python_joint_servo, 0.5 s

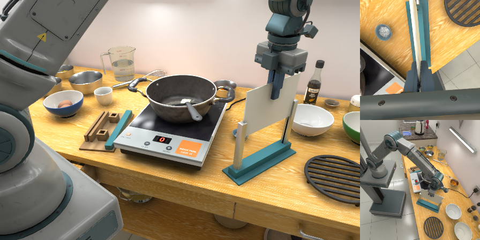R joints 20 40 -4 82 3 59 -6, 607 -223 232, 0 0 -100, -31 -95 0, 3. Torso joints 549. Base. Camera -6 -428 552, 64 54 -55, 63 -77 -3
arm.servo_j([0.344, 0.698, -0.068, 1.423, 0.052, 1.024, -0.112])
arm.gripper.move(0.003)
torso.move(0.549)
base.move(0.000, 0.000, 0.000)

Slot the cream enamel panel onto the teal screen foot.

arm.servo_j([0.348, 0.807, -0.062, 1.479, 0.061, 0.858, -0.118])
arm.gripper.move(0.000)
